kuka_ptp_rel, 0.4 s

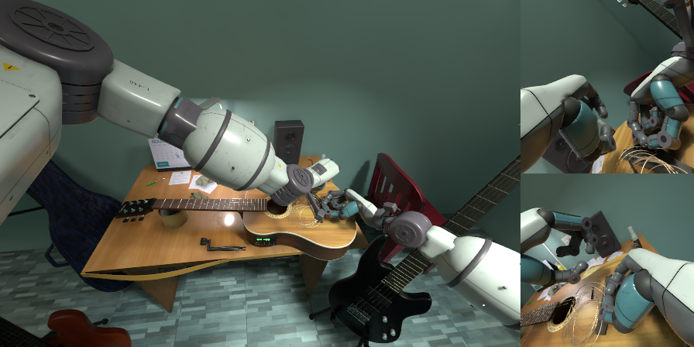R joints 22 62 -13 116 73 -19 57, 647 -277 103, 23 86 -45, 96 -27 -3, 0, tips 26 45 134, 28 68 136, 9 56 79. L joints 134 7 -127 108 -3 -43 109, 692 -277 181, 46 -29 -84, -43 75 -50, 5, tips 24 -40 133, 27 -76 135, 8 -54 93. Torso joints 425. Base. Head -6 40. Camera 225 -9 637, 76 -8 -64, -10 -99 0

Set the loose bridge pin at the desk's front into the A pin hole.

R: GRIP(8.7)
R: SET_thumb({thumb_x -1.9, thumb_y -8.0, thumb_z -0.2})
R: SET_index({index_x -1.0, index_y 6.5, index_z -1.0})
R: SET_middle({middle_x 0.0, middle_y -0.1, middle_z 7.0})
L: GRIP(4.3)
